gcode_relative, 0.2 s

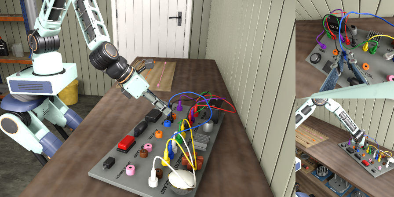R 593 -283 85, 66 24 -71, 33 -94 -1, 10. Base. Camera 600 -1015 446, -8 91 -40, 100 9 0

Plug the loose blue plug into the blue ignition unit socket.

G91 G1 X-0.9 Y-0.5 Z-6.7 A0.2 B-0.4 C0.0 S0.0
